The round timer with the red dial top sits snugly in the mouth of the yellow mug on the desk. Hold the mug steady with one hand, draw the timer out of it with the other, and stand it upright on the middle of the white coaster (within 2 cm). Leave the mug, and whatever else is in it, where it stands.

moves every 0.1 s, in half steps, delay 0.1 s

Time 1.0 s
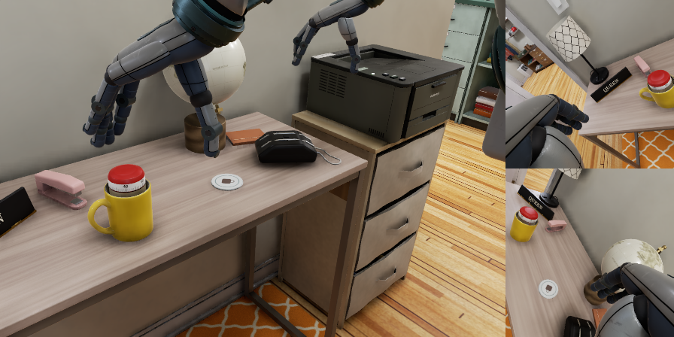C528 R537556466499600500404499527093t515490622i521603619m504605623r487605619l472601598e636470486 L479552359501600500596500473093t515510622i521397619m504395623r487394619l472398598e560464397

hold
R500504500 L500504500
R500512500e500512500 L500512500e500512500
R500524500e502526499 L500524500e502526499
R500536500e502538499 L500536500e502538499
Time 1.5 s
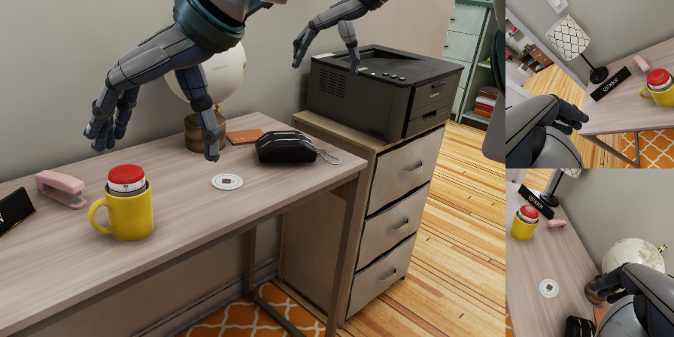C528 R537558466499600500404499527093t515490622i521603619m504605623r487605619l472601598e635471486 L479554359501600500596499473093t515510622i521397619m504395623r487394619l472398598e560465397

R500546500e498542501 L500544500e498542501
R500554500e494544502 L500554500e493542498
R500550500e496542501 L500550500e496542499
R500542500e500540500 L500544500e500542500
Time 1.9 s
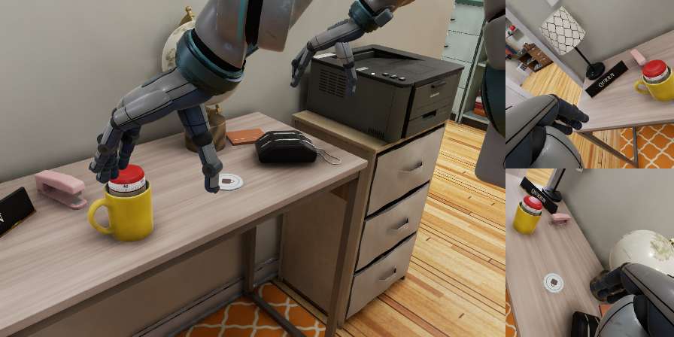C528 R537569466499600500404499527093t515490622i521603619m504605623r487605619l472601598e635480486 L479564359501600500596499473093t515510622i521397619m504395623r487394619l472398598e560473396

R500538500e502540499 L500540500e500542500
R500540500e500542500 L500540500e500542500
R500540500e500542500 L500540500e500542500
R500542500e500542500 L500542500e500542500
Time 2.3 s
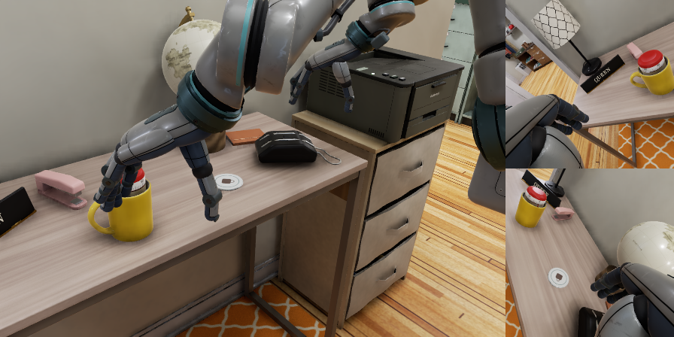C528 R537578466499600500404499527093t515490622i521603619m504605623r487605619l472601598e635489486 L479573359501600500596500473093t515510622i521397619m504395623r487394619l472398598e559483396

R500540500e500540500 L500540500e500540500
R500540500e500540500 L500540500e500540500
R500538500e500540500 L500538500e502540499
R500538500e500540500 L500538500e502542501
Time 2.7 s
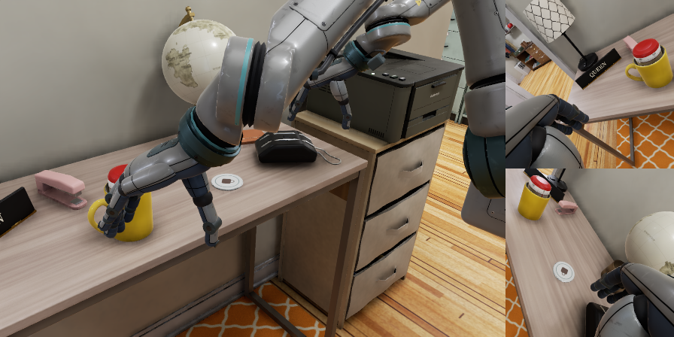C528 R537587466499600500404499527093t515490622i521603619m504605623r487605619l472601598e635498486 L479582359501600500596499473093t515510622i521397619m504395623r487394619l472398598e559492396

R500540500e500540500 L500540500e501540502
R500540500e500540500 L500540500e500540500
R500538500e502540499 L500538500e502540499
R500530500e506540498 L500530500e507540502
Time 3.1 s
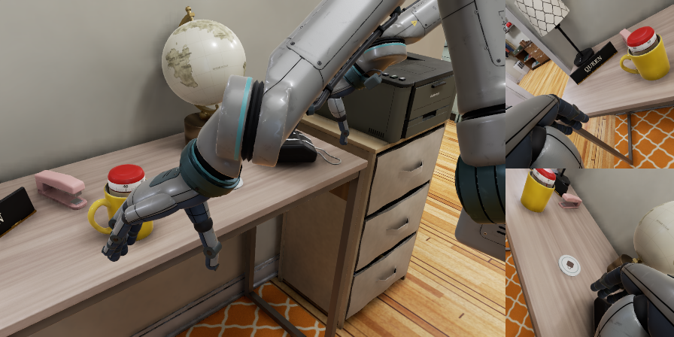C528 R537596466499600500404499527093t515490622i521603619m504605623r487605619l472601598e635507486 L479591359501600500596499473093t515510622i521397619m504395623r487394619l472398598e559501396

R500518500e506528500 L500518500e507530502
hold
hold
hold
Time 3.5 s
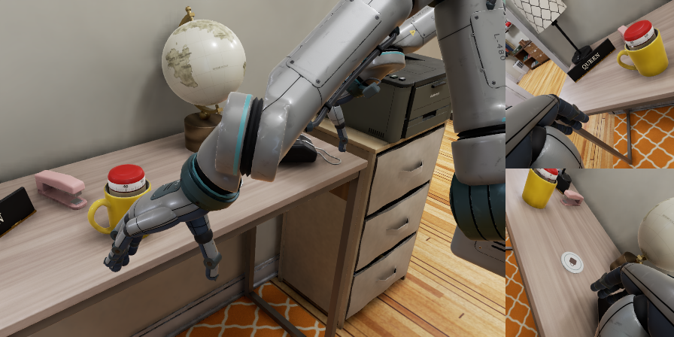C528 R537599466499600500404499527093t515490622i521603619m504605623r487605619l472601598e636513486 L479594359501600500596500473093t515510622i521397619m504395623r487394619l472398598e560507397

hold
hold
R486498494494504506500 L494494514499506498500t500495500i500504501m500505500r500505500l500503502
R467496487488510514500 L486486529499512498500
R449494482481516520500 L478480544499516498500m500505500r500505500l500503502
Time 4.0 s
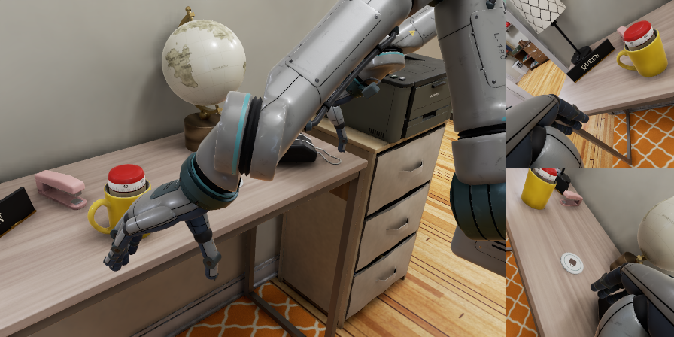C528 R536599466497600498404498528093t515490622i521603619m504605623r487605619l472601598e635513486 L478594361501600500596499472093t515509622i521397619m504396623r487395620l472399599e560507397

R437494478476520524500 L473476556499522498500t500496500m500505500r500504500l500503502
R427494472471522528500 L468472566499526496500t500495500m500505500r500505500l500504502
R420492470465522529500 L465470571499528496500i500502501
R417494467461520531500 L465470576499528498500i500505502
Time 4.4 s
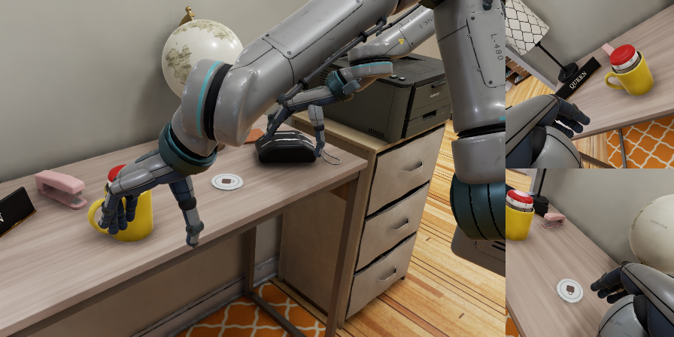C528 R522597460479596483410488542093t515490622i521603619m504605623r487605619l472601598e628516488 L473588372503600499590497457086t515503622i521401620m504403623r488402620l472403601e560508399

R417496467461518531500 L466470575500528500500
R415498467459518531500 L466470575500530500500i500503501
R416502465457518530500 L464472574502530499500e478500490
R416506463457516530500 L462474574502528501500e474502489
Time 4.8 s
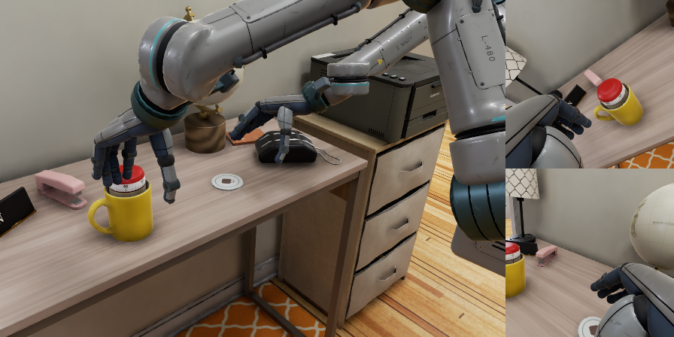C528 R503595452455581461420484558093t515490622i521603619m504605623r487605619l472602598e616530494 L465581388503600497579496439081t515500622i521405622m504404623r488404620l472405602e558509400

R416510463457512530500 L465478576502528501500e470506492
R415516461454510529500 L465484578502528501500
R417520462454508527500 L465492576503528503500
R428526463457506524500 L467504569505526503500
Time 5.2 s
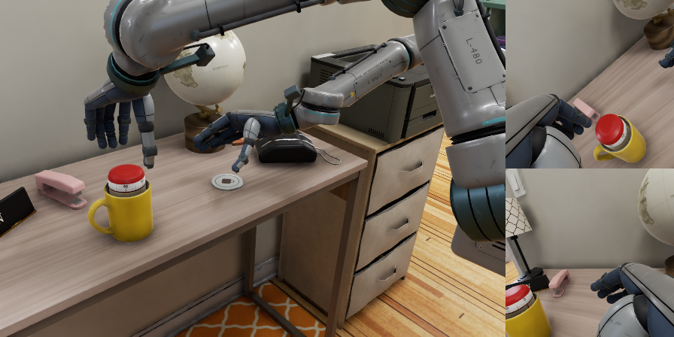C528 R484596444437554444429490570093t515490622i521603619m504605623r487605619l472602598e603553497 L457576405502600498564497423080t515500622i521405622m504404623r488404620l472405602e551511398

R439530466462504520500 L471514557505522503500
R451530471475504514500 L481524539503512503500
R463530476488502508500 L491528524501504502500
R476524482495502504500e483544472 L497526511
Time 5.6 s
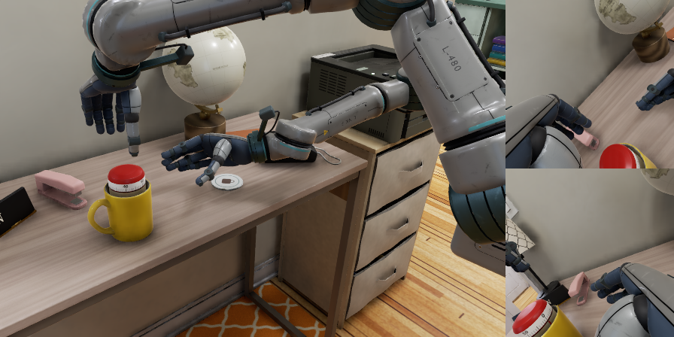C528 R470602436430529435432499573093t515490622i521603619m504605623r487605619l472602598e595577490 L451579417500600500551499414080t515500622i521405622m504404623r488404620l472405602e544515398

R484518488 L499520502
R492510494 L500510500
hold
hold
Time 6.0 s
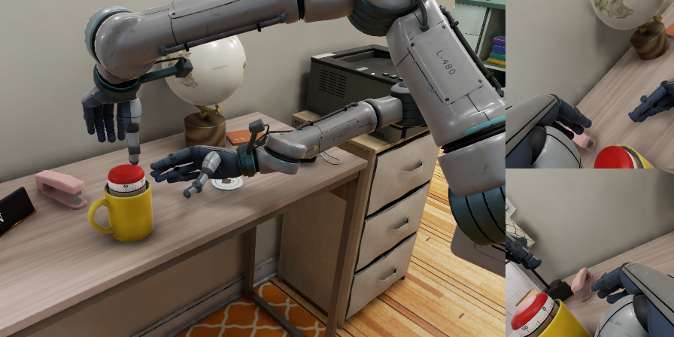C528 R466605433429526435432500574093t515490622i521603619m504605623r487605619l472602598e592583486 L450583419500600500551500414080t515500622i521405622m504404623r488404620l472405602e543516399

hold
R489510491 L499510498
R475518478 L499524498
R462522464 L499538498
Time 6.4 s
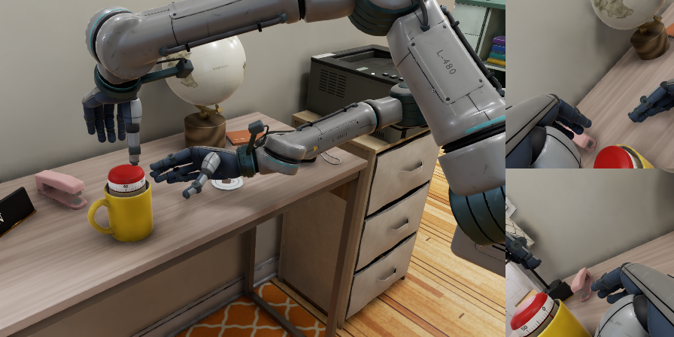C528 R465606433429526435433500574093t515490622i521603619m504605623r487605619l472602598e591583484 L450584419500600499551500414080t515500622i521405622m504404623r488404620l472405602e543517399

R451522456 L499542498e489504497
R453516456 L499540498
R459510462500500500500t500502500r500497500l500498501 L499534498r500502500l500502501
R468504472t500511502i500495502m500497501 L502528499t500492500i500504501m500503500
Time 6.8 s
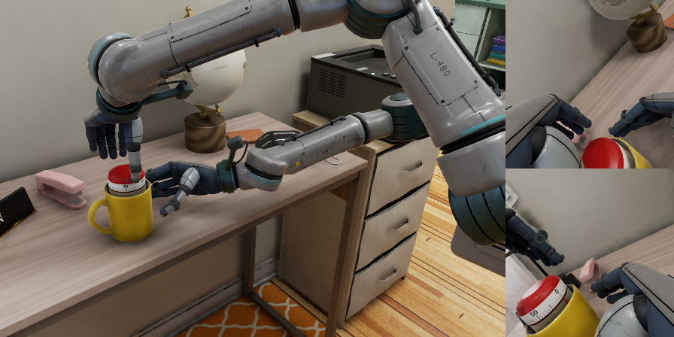C528 R456611424429526435432500574093t515490622i521603619m504605623r487605619l472602598e584586472 L450592418500600500551500414080t515500622i521405622m504404623r488404620l472405602e541518399

R477500478t500504500i500496501m500495500r500496500l500497502 L501520502t500496500m500504500r500504500l500503501
R485500484t500509501i500495501m500497500 L501512502t500486500i500507501m500504500
R491500490t501524500i500488502m500492500 L500508500t500501500i500501500r500502500
R494500495t501526500i500487503m500493501r500496500l500498501 Lt500488499i500507501m500504500
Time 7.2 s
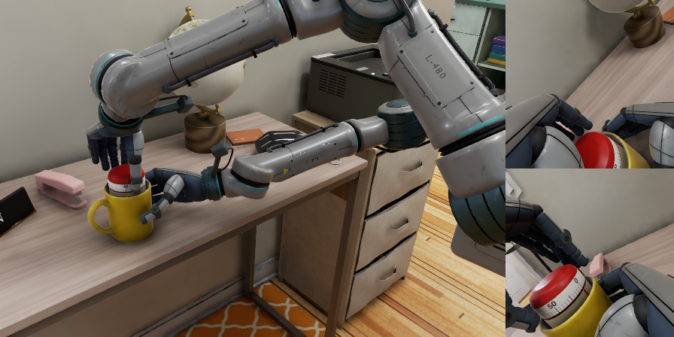C528 R450611419429526435432500574088t515497623i521600620m504601623r488601620l472599600e580586463 L450597419500600499551500414070t515494622i521410623m504408623r488408620l472408603e539519400

Rt501528496i499482503m500487500r500493500l500495502 Lt500505500i500498500m500501500
Rt500486498i500502500m500503500r500501500l500501500
Rt500498499i500498500m500501499r500497500l500498501 Lt500505500i500503500m500505500r500505500l500499500
Rt501521498i500489502m500497500l500499501 L500500500i500505500m500505500
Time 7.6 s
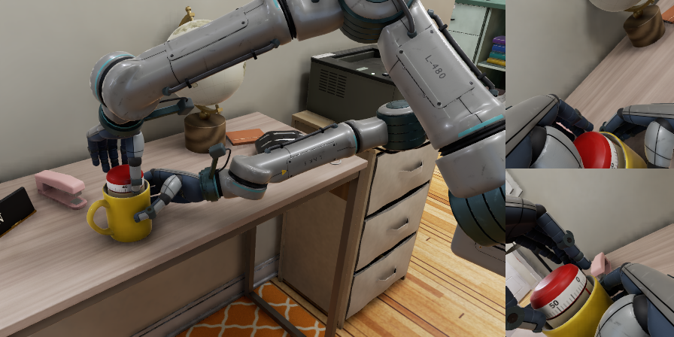C528 R450611419429526435432500574075t515506623i521598621m504594624r488596620l472595602e580586461 L450597418500600499551500414068t515494622i521411623m504410623r488408620l472409603e539519400

Rt503543492i499479503m500488500 Lm500505500
Rt503545489i499476503m500487500 Li500504500m500505500r500505500l500503501
Rt503544488i499472502m500486499r500498500l500498501 Li500505500m500505500r500505500l500504501
Rt503544487i500470502m500485498r500496500l501497501 Li500506500m500505500r500505500
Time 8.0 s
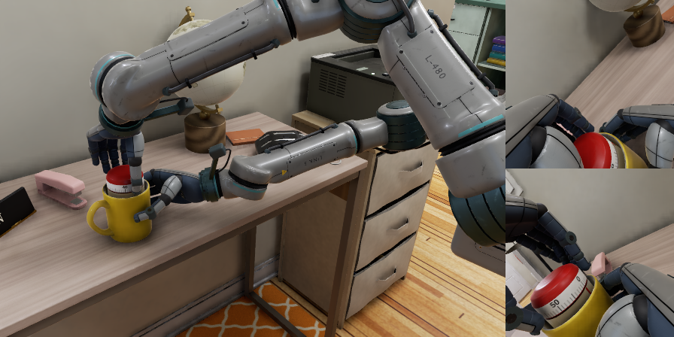C528 R450611419429526435432500574073t515508623i521598621m504594623r488595620l472594602e580586461 L450597418500600500551500414065t515496622i521416623m504416623r488414620l472408603e539519400

Rm500486499 Li500505500m500505500r500505500l500501500
Rt504545486i500472502r500494501 Li500505500m500501500r500505500l500498500
Li500505500r500505500l500497499
Lt500493500i500503500m500502500r500506500l500506502
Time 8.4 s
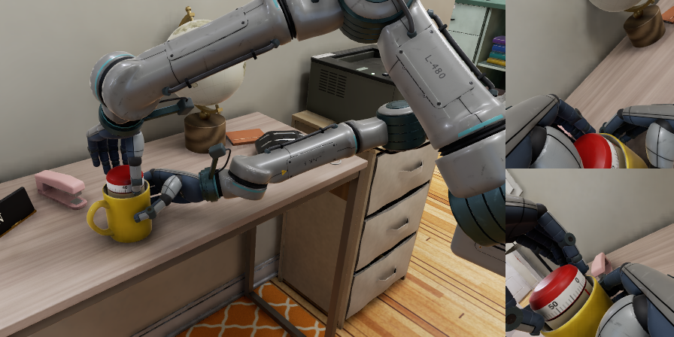C528 R450611419429526435432500574072t515507623i521595621m504592623r488593620l472591603e580586461 L450597419500600500551500414060t515496622i521422623m504420623r488420620l472411604e539519400

Lt501478498i500510499m500507499l500515504
Lt503462492i499519497m500511497
Lt504453486i499527494m500515496
R500502500 L500496500t504455486m500516496r500508498
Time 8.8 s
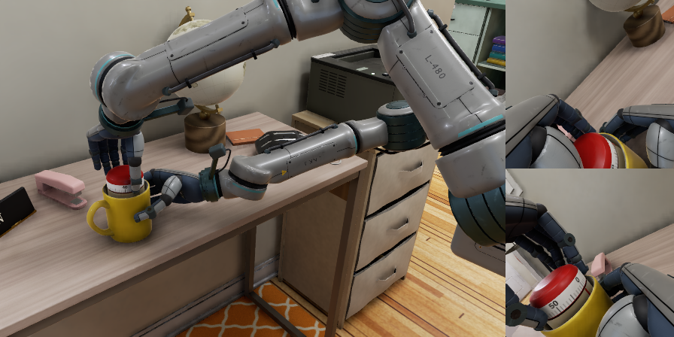C528 R450611419429526435432500574072t515507623i521596621m504593623r488593620l473591603e580586461 L450597418500600499551500414054t515491622i521423623m504420623r488425620l472421607e539519400

L500492500t504453483i499531492m500520495l500505500
R500504500 L498484501
L498476501r501507499
R502504499 L501466502
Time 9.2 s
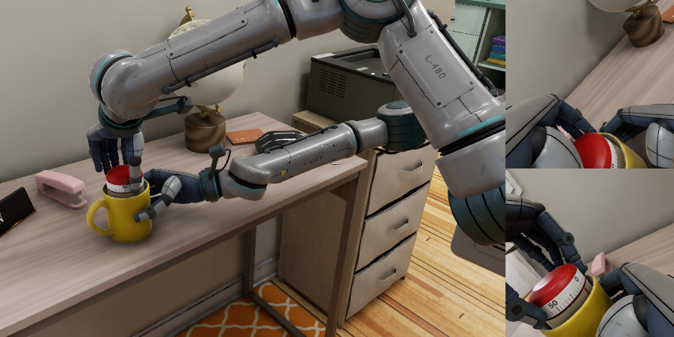C528 R449611419429526435432500574072t516507623i521596621m504592623r488593620l473591603e580586461 L450597418500600499551499414053t516489623i522423623m503420623r487426619l472428608e539519400

Rt501546487i499473502r500497500 L502460501
L501452502
R501502498 L501454502t501453482i498531492m502520495r501507499
L500460500
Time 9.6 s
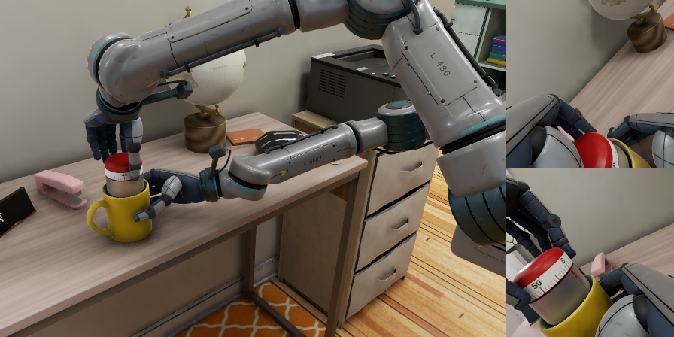C528 R449611419429526435432500574072t517507623i521597621m504592623r488593620l473591603e580586461 L450590418500600499551499414053t517489623i522423623m503421623r487427619l472429607e541517400

R499502498 L501476498
L500484500
R500500500 L500488500t500453482
hold
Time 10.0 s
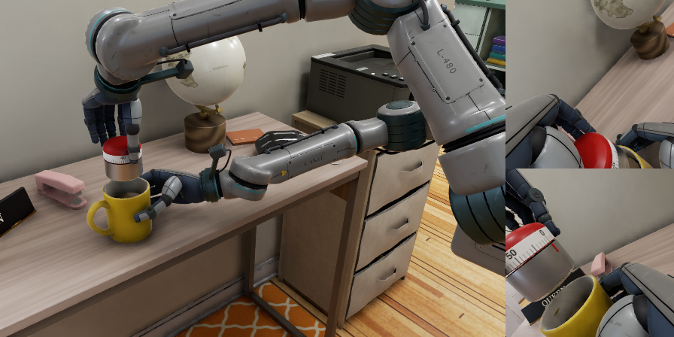C528 R450611419429526435432500574072t516507623i521597621m504593623r488593620l473591603e580586461 L450583419500600500551500414053t517489623i521423623m504421623r487427620l472429607e543516399

hold
Lt499453481
hold
Rt501536492i499480502m500490499 L502496501
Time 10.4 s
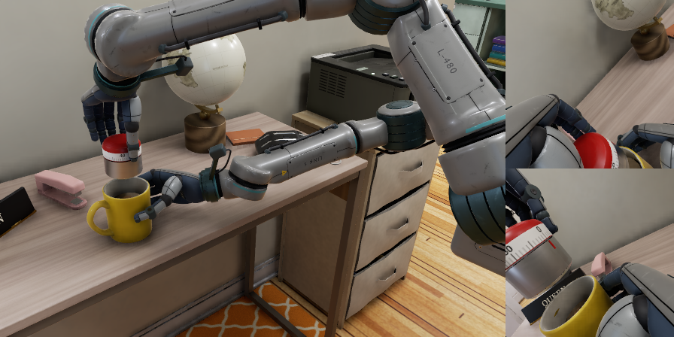C528 R450611419429526435432500574072t515507623i521597621m504593623r488593620l473591603e580586461 L450582418500600500551500414053t517489623i521423623m504421623r487427620l472429607e543516399

Rt500513499i500493501m500497500r500499500 L512488513500506500500
Rt500499500i500501500m500501500r500501500l500501500 L523478528500512500500
Rt500497500i500503499m500503500r500503500l500503499 L539472545500518500500
R501500502t500496500i500505499m500505500r500505500l500504498 L551478558500522500500e531486505
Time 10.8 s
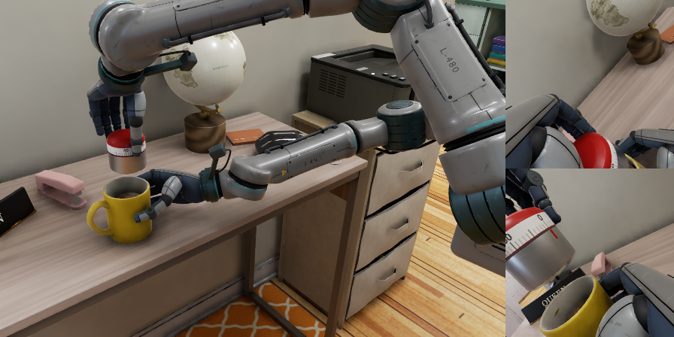C528 R450611419429526435432500574074t515506623i521597621m504593623r488593620l472591603e580586461 L453580421500600500547500412053t515489623i521423623m504420623r487426620l472429607e545515400

R509500508t500482499i500505499m500512500r500510500l500507497 L563480569500526500500
R520498517t500484499m500510500l499507497 L567484576500528500500
R532496530t500489499l499506497 L571490583499530498500e531486499
R547494538r500503500 L573498582501530498500e523484493
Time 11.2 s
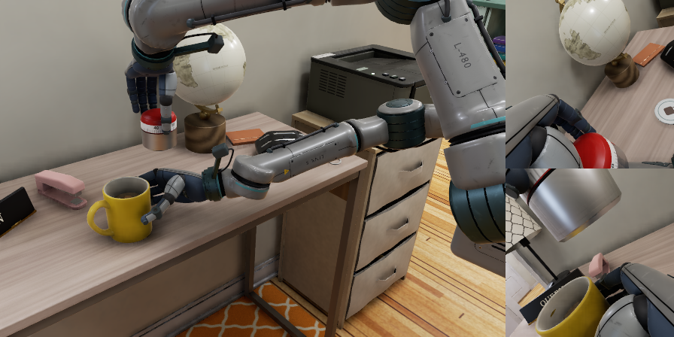C528 R452611420429526435433500574093t516491623i521603619m504604623r488603620l472598600e581586465 L465576436499600500530500404053t515489623i521423623m504420623r487426620l472429607e553513402

R564490531t500501500e543502579 L570508579502530499500t500454481r502508498e516486491
R578482516 L572522578500530500500e511494496
R583476491 L566536572500530500500e499498496
R578474468 L560554565500530500500e489506504
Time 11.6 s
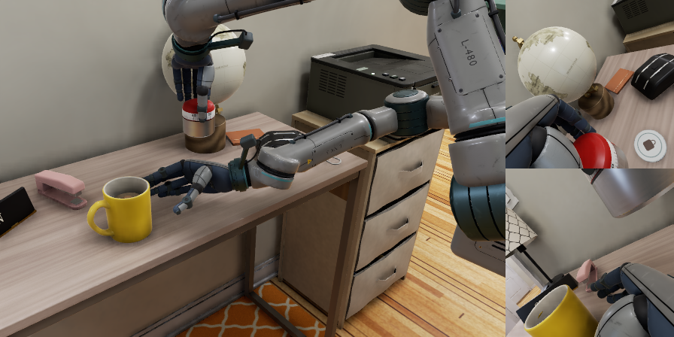C528 R465609427428526435433500574093t515489622i521603619m504605623r488606620l471601599e590586481 L481578454500600500507500400053t515489623i521423623m504420623r487426620l472429607e557510401

R564476457 L545572551501528498500
R553480461 L533588538501524498500
R539486469 L520590523502514499500
R525490478 L512582511
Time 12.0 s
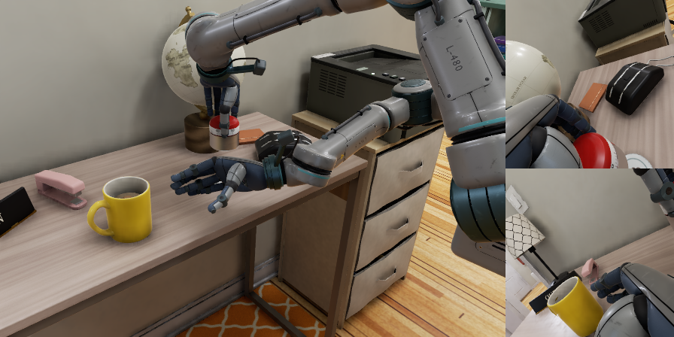C528 R480604419429526435433500574093t515490622i521603619m504605623r488606620l471601599e594583488 L492593465500600500486500401053t515489623i521423623m504420623r487426620l472429607e553514404

R512494486 L505564503
L502550499500500500500e480514504
L500536500
L500524500
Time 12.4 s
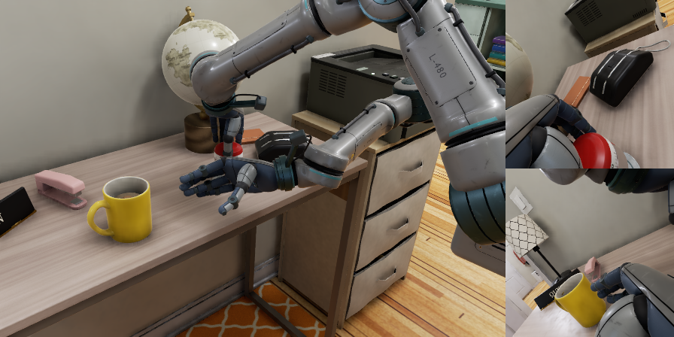C528 R483602416429526435433500574093t515490622i521603619m504605623r488606620l471601599e594581488 L493608467500600500484500401053t515489623i521423623m504420623r487426620l472429607e549518406

R500500500 L500510500
hold
hold
hold
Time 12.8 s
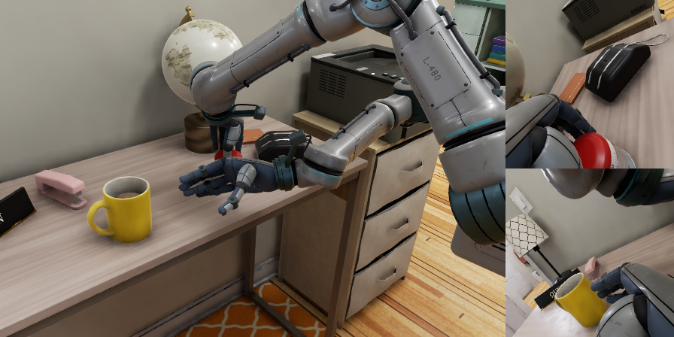C528 R483602416429526435432500574093t515490622i521603619m504605623r488606620l471601599e594582488 L493611467500600500484500401053t515489623i521423623m504420623r487426620l472429607e547519407

L499500498
L498502494
L496506493
L496508495
L498508499
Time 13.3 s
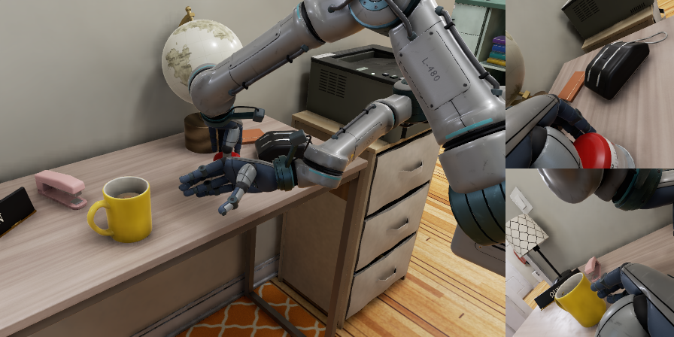C528 R483602416429526435432500574093t515490622i521603619m504605623r488606620l471601599e594582488 L493612466500600500484500401053t515489623i521423623m504420623r487426620l472429607e547519406

L500500500
hold
hold
hold
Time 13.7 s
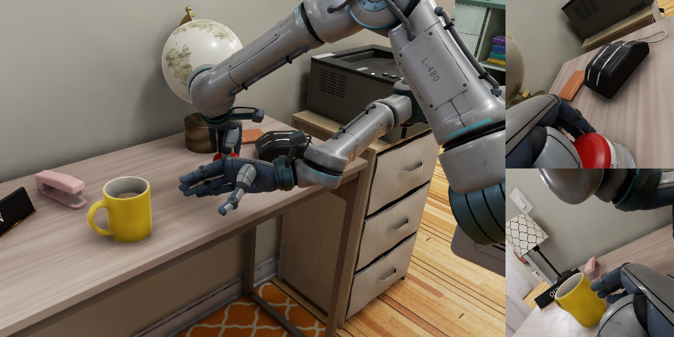C528 R483603416429526435432500574093t515490622i521603619m504605623r488606620l471601599e594582488 L492613466500600500484500401053t515489623i521423623m504420624r487425620l472429607e547519406

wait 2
Lt499465490i499522496m501515497r501505499
L499500498t499489499i500506500m500504500r500502500
Lt500501500i500499500m500499500r500499500l500499500
Lt500503500i500497500m500497500r500497500l500496500
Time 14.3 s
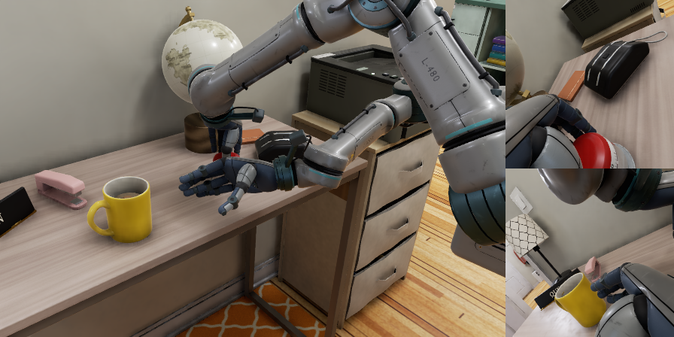C528 R483602416429526435432500574093t515490622i521603619m504605623r488606620l471601599e594582488 L492612466500600500484500401054t514489623i522422623m504419624r487425620l472429607e547519406

L500500500t500505499i499495500m500495500r500495500l500493500
Lt501510498i499487499m500487499r501488500l500485497
Lt501505498i499488499m500490499r500488500
Lt500500499i500495500m500497499r500492500l500490497
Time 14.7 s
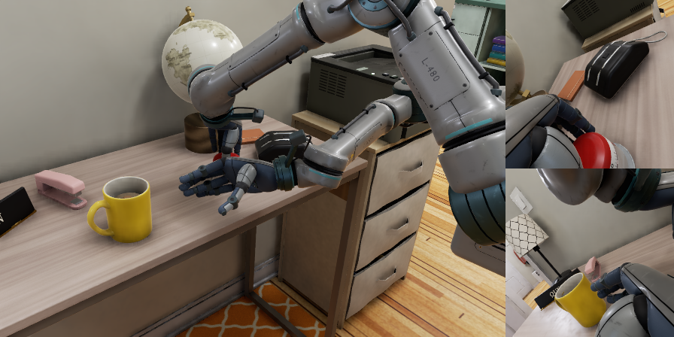C528 R483602416429526435432500574093t515490622i521603619m504605623r488606620l471601599e594582488 L492613466500600500484500401066t515495623i521416623m504413624r487419620l472421607e547519406

Lt500495500i500502500m500504499
hold
hold
Lt500499500m500501500
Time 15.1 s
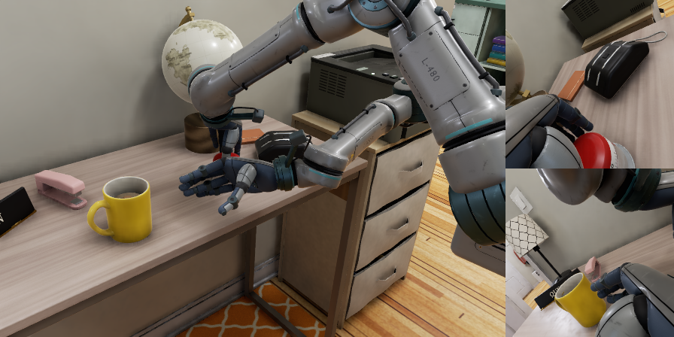C528 R483602416429526435432500574093t515490622i521603619m504605623r488606620l471601599e594582488 L492612466500600500484500401067t515494622i521412623m504411622r487411620l472411604e547519406

L500498500t500507500i500493499m500493501r500493500l500494498
L500488500t500508500i500491498m500491500r500491500l500493497
L500472500m500492500
L501450498
L506434494
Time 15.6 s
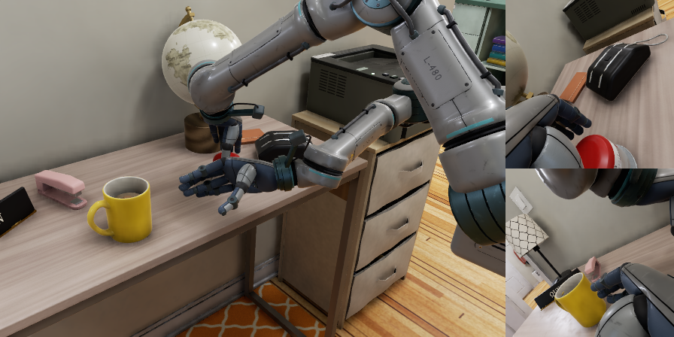C528 R483602416429526435432500574093t515490622i521603619m504605623r488606620l471601599e594582488 L492610466500600500484500401082t515500622i521404621m504404623r487403620l472405602e548518406

L512428486t500501500
L517432480
L516444478
L515460481e523478478
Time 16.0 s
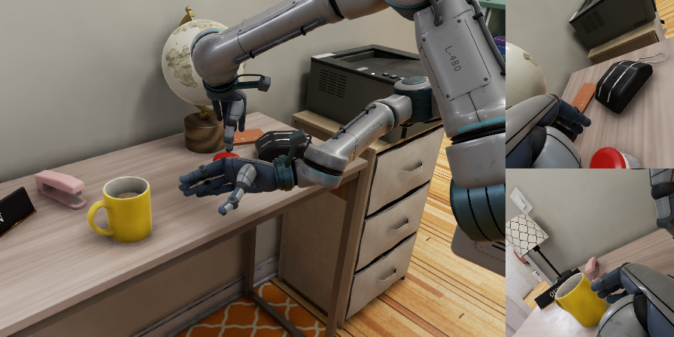C528 R483602416429526435432500574093t515490622i521603619m504605623r488606620l471601599e594582488 L495595463500600500484500401084t515502622i521403621m504403623r487402620l472404601e555512403

L509480489
hold
hold
hold
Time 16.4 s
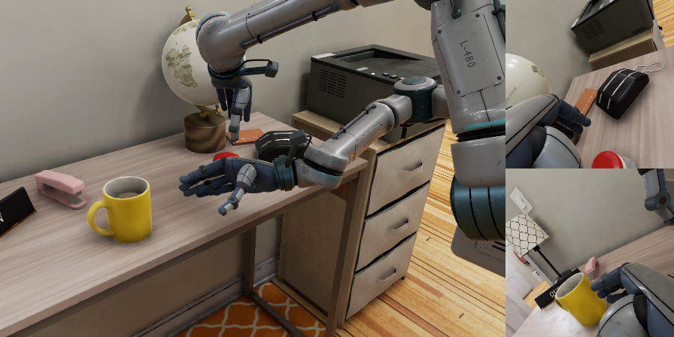C528 R483602416429526435432500574093t515490622i521603619m504605623r488606620l471601599e594582488 L497589460500600500484500401084t515502622i521403621m504403623r487402620l472404601e558509400

hold
hold
hold
hold
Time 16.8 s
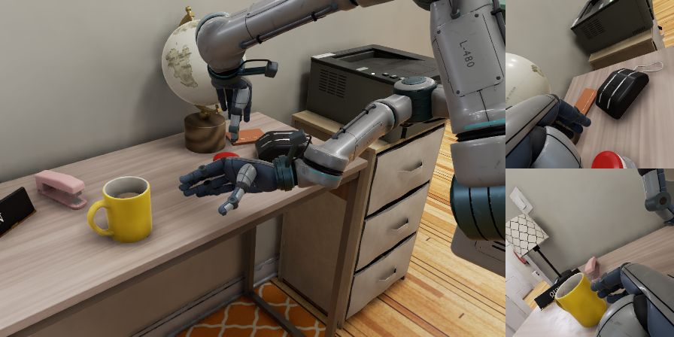C528 R483602416429526435432500574093t515490622i521603619m504605623r488606620l471601599e594582488 L497589460500600500484500401084t515502622i521403621m504403623r487402620l472404601e558509400

hold
hold
hold
hold
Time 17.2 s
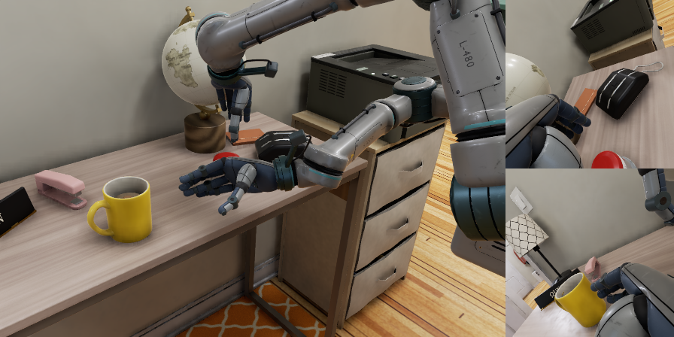C528 R483602416429526435432500574093t515490622i521603619m504605623r488606620l471601599e594582488 L497589460500600500484500401084t515502622i521403621m504403623r487402620l472404601e558509400

done
